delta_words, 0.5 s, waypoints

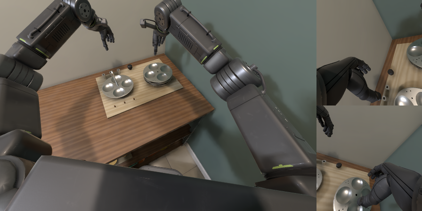R -16 310 540, -17 99 -1, -5 0 100, 60, tips 13 4 105, 18 76 106, 3 76 105, -10 76 102, -23 77 91. L -246 309 575, 0 100 0, -13 0 -99, 60, tips 12 -3 105, 18 -76 106, 3 -75 105, -10 -76 102, -24 -77 91. Base. Camera 534, 0 84 55, 100 0 0

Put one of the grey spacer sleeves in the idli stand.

R down 25 away 1 open 1t500500500i500501500m500499500r500500500l500500500 L down 25 open 1t500500500i500499500m500501500r500500500l500500500 B500500500
